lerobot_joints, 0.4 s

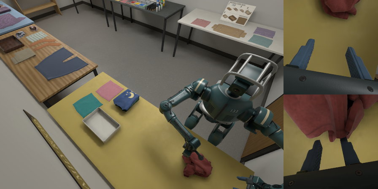R joints 86 21 -95 97 86 -84 -13, 435 -34 44, 0 0 -100, 100 -1 0, 35. L joints 91 67 -82 100 113 -85 -56, 446 276 167, 0 -42 -91, -100 0 0, 61. Torso joints 328. Base. Camera 861 -92 1125, -46 -41 -78, -65 76 -2
{"right_j1.pos": 86.3, "right_j2.pos": 20.8, "right_j3.pos": -94.7, "right_j4.pos": 96.9, "right_j5.pos": 86.0, "right_j6.pos": -84.3, "right_j7.pos": -13.0, "right_grip.pos": 32, "left_j1.pos": 91.3, "left_j2.pos": 67.5, "left_j3.pos": -82.1, "left_j4.pos": 100.5, "left_j5.pos": 112.7, "left_j6.pos": -85.1, "left_j7.pos": -55.9, "left_grip.pos": 55, "t1.pos": 328.4, "forward.pos": 0.0, "left.pos": 0.0, "turn_left.pos": 0.0}

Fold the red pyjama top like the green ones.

{"right_j1.pos": 85.6, "right_j2.pos": 20.6, "right_j3.pos": -95.6, "right_j4.pos": 96.5, "right_j5.pos": 85.2, "right_j6.pos": -83.2, "right_j7.pos": -13.0, "right_grip.pos": 32, "left_j1.pos": 91.3, "left_j2.pos": 67.5, "left_j3.pos": -82.1, "left_j4.pos": 100.5, "left_j5.pos": 112.7, "left_j6.pos": -85.1, "left_j7.pos": -55.8, "left_grip.pos": 55, "t1.pos": 328.4, "forward.pos": 0.0, "left.pos": -0.1, "turn_left.pos": 0.0}
